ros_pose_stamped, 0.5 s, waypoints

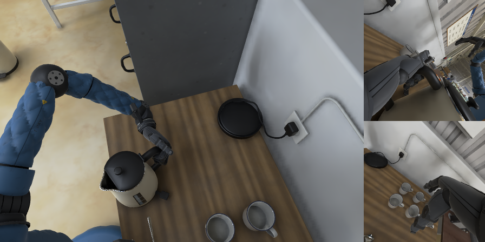R 510 2 386, 0 0 -100, 100 0 0, 96, tips 17 -13 122, 29 106 123, 6 107 125, -18 107 121. L 451 291 148, -48 -88 1, -87 48 4, 0, tips 68 -95 79, 24 -37 69, 6 -37 66, -13 -39 78. Camera 487 56 874, 12 44 -89, 96 -28 -1
right_pose: {position: {x: 0.5105, y: 0.0021, z: 0.3864}, orientation: {x: -0.707, y: -0.707, z: 0.001, w: 0.000}}
right_gripper: {position: 0.0960}
right_thumb: {thumb_x: 0.0168, thumb_y: -0.0127, thumb_z: 0.1219}
right_index: {index_x: 0.0291, index_y: 0.1059, index_z: 0.1235}
right_middle: {middle_x: 0.0056, middle_y: 0.1070, middle_z: 0.1246}
right_ring: {ring_x: -0.0180, ring_y: 0.1068, ring_z: 0.1211}
left_pose: {position: {x: 0.4510, y: 0.2907, z: 0.1483}, orientation: {x: 0.370, y: -0.597, z: 0.349, w: 0.621}}
left_gripper: {position: 0.0000}
left_thumb: {thumb_x: 0.0681, thumb_y: -0.0950, thumb_z: 0.0788}
left_index: {index_x: 0.0241, index_y: -0.0369, index_z: 0.0693}
left_middle: {middle_x: 0.0056, middle_y: -0.0371, middle_z: 0.0655}
left_ring: {ring_x: -0.0128, ring_y: -0.0391, ring_z: 0.0777}

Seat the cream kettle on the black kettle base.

right_pose: {position: {x: 0.5102, y: 0.0027, z: 0.3864}, orientation: {x: -0.707, y: -0.707, z: 0.001, w: 0.000}}
left_pose: {position: {x: 0.4525, y: 0.2895, z: 0.1756}, orientation: {x: 0.351, y: -0.547, z: 0.362, w: 0.668}}
left_thumb: {thumb_x: 0.0666, thumb_y: -0.0957, thumb_z: 0.0792}
left_index: {index_x: 0.0241, index_y: -0.0366, index_z: 0.0624}
left_middle: {middle_x: 0.0056, middle_y: -0.0401, middle_z: 0.0615}
left_ring: {ring_x: -0.0127, ring_y: -0.0374, ring_z: 0.0730}
